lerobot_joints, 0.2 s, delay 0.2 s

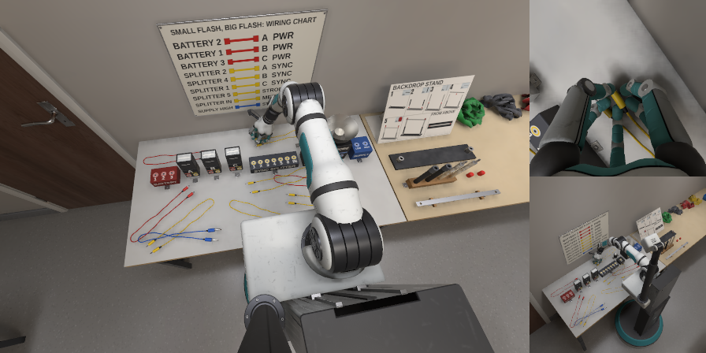R joints 0 80 61 33 43 69, 708 98 780, 2 37 -93, -7 -93 -37, 25, tips 0 -20 146, 19 -6 146, 12 17 146, -12 17 146, -19 -6 146. Torso joints 816. Base. Camera 6 177 1741, 44 -7 -90, -17 -99 0
{"j1.pos": -0.3, "j2.pos": 80.3, "j3.pos": 60.5, "j4.pos": 33.2, "j5.pos": 42.5, "j6.pos": 69.1, "grip.pos": 16, "thumb_x.pos": 0.0, "thumb_y.pos": -20.3, "thumb_z.pos": 146.3, "index_x.pos": 18.6, "index_y.pos": -5.6, "index_z.pos": 145.8, "middle_x.pos": 12.3, "middle_y.pos": 16.5, "middle_z.pos": 145.8, "ring_x.pos": -12.5, "ring_y.pos": 16.8, "ring_z.pos": 146.1, "little_x.pos": -18.7, "little_y.pos": -5.7, "little_z.pos": 145.8, "t1.pos": 815.5, "forward.pos": 0.0, "left.pos": 0.0, "turn_left.pos": 0.0}

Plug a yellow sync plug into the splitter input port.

{"j1.pos": 6.4, "j2.pos": 86.5, "j3.pos": 54.5, "j4.pos": 52.7, "j5.pos": 55.2, "j6.pos": 50.2, "grip.pos": 15, "thumb_x.pos": 0.0, "thumb_y.pos": -19.6, "thumb_z.pos": 146.3, "index_x.pos": 17.6, "index_y.pos": -5.6, "index_z.pos": 145.8, "middle_x.pos": 11.6, "middle_y.pos": 16.1, "middle_z.pos": 145.6, "ring_x.pos": -12.2, "ring_y.pos": 16.8, "ring_z.pos": 145.5, "little_x.pos": -17.7, "little_y.pos": -5.7, "little_z.pos": 145.8, "t1.pos": 815.7, "forward.pos": -0.1, "left.pos": 0.2, "turn_left.pos": 0.0}
